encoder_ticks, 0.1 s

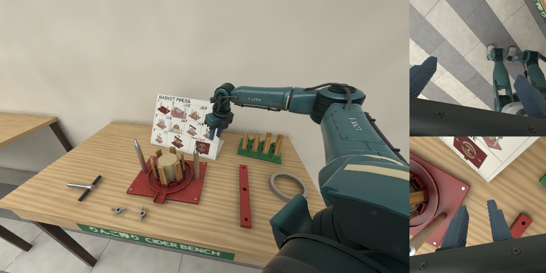R joints 105 65 -109 88 -89 73 26, 526 -406 182, 22 -1 -98, -4 -100 0, 28. L joints 127 67 -93 107 -65 115 37, 363 327 392, -1 -1 -100, -15 -99 1, 110. Torso joints 405. Base. Head -35 34. Camera 102 -51 551, 68 -48 -56, -58 -82 0
3238,2783,810,3053,1037,2880,2343,28,3499,2806,988,3261,1313,3357,2469,110,405,0,0,2048,1648,2435

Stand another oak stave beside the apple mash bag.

3230,2814,822,2983,1080,2919,2132,28,3499,2806,988,3261,1313,3357,2469,110,405,0,0,2048,1648,2435
